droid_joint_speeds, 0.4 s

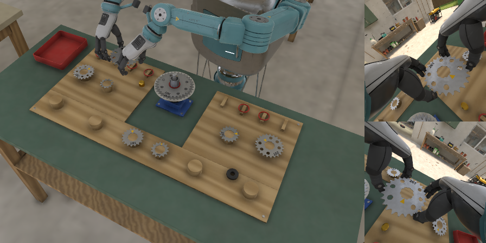R joints 135 54 -116 111 83 -55 64, 561 -205 183, -2 22 -98, 100 3 -1, 56, tips 15 11 125, 24 82 125, 6 82 125. L joints 118 4 -95 82 76 -64 77, 569 -106 182, -6 -22 -97, -98 19 1, 56, tips 15 -11 124, 24 -82 125, 6 -82 125. Torso joints 217. Base. Camera 1148 540 960, -50 -37 -79, -61 79 2

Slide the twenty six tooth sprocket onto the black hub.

[0.00, 0.00, 0.00, -0.01, 0.00, 0.00, 0.00, 0.43, 0.001, -0.001, -0.003, 0.000, 0.000, 0.000, 0.000, 0.000, 0.000, 0.00, 0.00, 0.00, -0.01, 0.00, 0.00, 0.00, 0.44, 0.000, 0.000, 0.000, 0.000, 0.000, 0.000, 0.000, 0.000, 0.000, 0.000, -0.014, 0.039, 0.000]
